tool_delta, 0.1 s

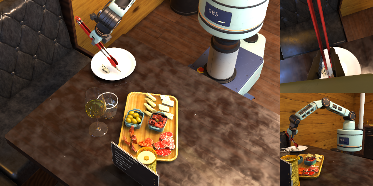R -200 1386 1458, -34 88 32, 69 0 73, 18. Camera 1475, 0 76 65, 100 0 0

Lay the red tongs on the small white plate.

R493500512500500500495
